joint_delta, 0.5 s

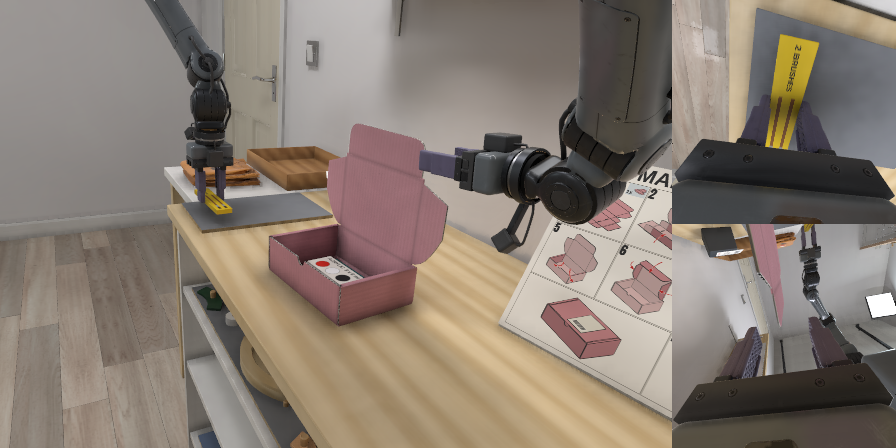R joints 36 50 -78 79 -30 60 19, 381 -137 254, -11 99 -7, -99 -11 0, 60. L joints -1 71 -62 98 -29 -26 8, 180 432 50, 0 0 -100, 100 7 0, 34. Torso joints 638. Base. Camera -92 -693 402, 45 83 -34, 89 -46 6

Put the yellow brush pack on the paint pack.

R500502501503500499501500 L560500506595410424597492 T499 B500500500
